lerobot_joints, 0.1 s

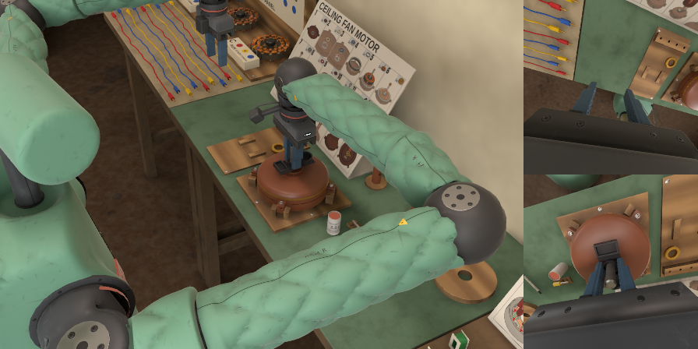R joints 106 15 -95 108 -76 85 -87, 610 155 103, 0 0 -100, 2 100 0, 24. L joints 133 80 -114 118 105 -103 42, 587 504 197, 0 0 -100, 7 -100 0, 50. Torso joints 444. Camera 59 -757 963, 35 68 -65, 89 -46 -1
{"right_j1.pos": 105.5, "right_j2.pos": 15.2, "right_j3.pos": -94.6, "right_j4.pos": 108.4, "right_j5.pos": -76.2, "right_j6.pos": 84.6, "right_j7.pos": -86.7, "right_grip.pos": 22, "left_j1.pos": 133.0, "left_j2.pos": 79.9, "left_j3.pos": -113.8, "left_j4.pos": 117.7, "left_j5.pos": 105.0, "left_j6.pos": -102.9, "left_j7.pos": 41.9, "left_grip.pos": 45, "t1.pos": 443.9}

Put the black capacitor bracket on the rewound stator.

{"right_j1.pos": 105.2, "right_j2.pos": 15.3, "right_j3.pos": -94.8, "right_j4.pos": 108.6, "right_j5.pos": -76.6, "right_j6.pos": 84.3, "right_j7.pos": -86.6, "right_grip.pos": 0, "left_j1.pos": 133.0, "left_j2.pos": 79.9, "left_j3.pos": -113.8, "left_j4.pos": 117.7, "left_j5.pos": 105.0, "left_j6.pos": -102.9, "left_j7.pos": 41.9, "left_grip.pos": 45, "t1.pos": 443.9}
